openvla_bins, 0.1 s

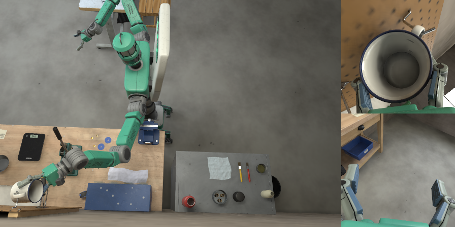R -747 -555 1860, -84 41 35, -30 -90 32, 116. L -560 308 921, -72 52 -46, -16 -77 -61, 82. Base. Camera 1865, 4 -36 -93

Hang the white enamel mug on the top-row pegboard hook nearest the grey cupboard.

128 128 128 128 128 128 255 128 128 128 128 128 128 242 128 128 128
